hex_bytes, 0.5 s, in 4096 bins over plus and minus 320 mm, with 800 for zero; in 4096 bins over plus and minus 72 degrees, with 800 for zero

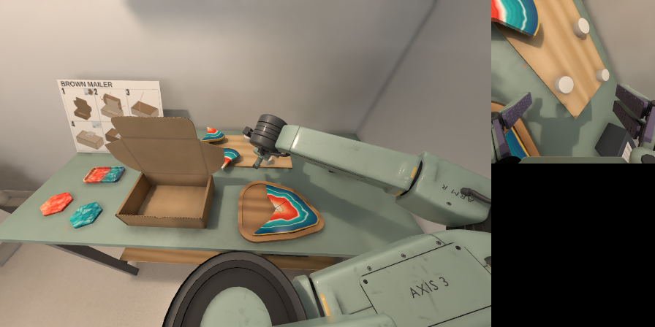R 82 411 451, 13 77 63, 56 -58 60, 120. Base. Camera 515, 0 73 68, 100 0 0

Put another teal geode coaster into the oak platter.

A8E6A2862AC46699AC000800800800
